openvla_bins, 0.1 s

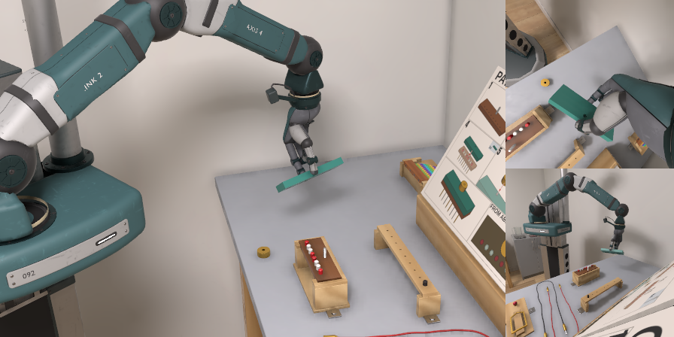R 112 6 1521, 29 95 -14, -28 23 93, 25, tips 15 19 124, 15 73 125, 6 44 63. Base. Camera 837, -6 -89 -44

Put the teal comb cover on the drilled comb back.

126 131 123 125 115 127 25 128 128 128 128 128 128 128 128 128 128 128 128
